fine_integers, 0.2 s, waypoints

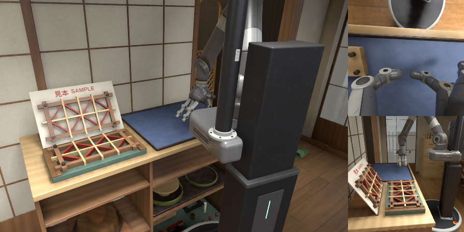R 446 -31 878, -1 4 -100, -20 98 4, 17, tips 0 -21 158, 30 124 157, 0 19 160, -30 123 159. Base. Camera -650 575 1432, 84 -36 -41, -38 -93 3
44638,-3085,87760,3225,-31190,-639,1668,0,-2105,15750,3034,12401,15702,0,1893,15991,-3034,12292,15866,0,0,0

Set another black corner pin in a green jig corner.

45182,-14270,87759,3321,-31232,-439,1675,0,-2156,15856,3034,12407,15692,0,1893,16078,-3034,12499,15669,13,2,1
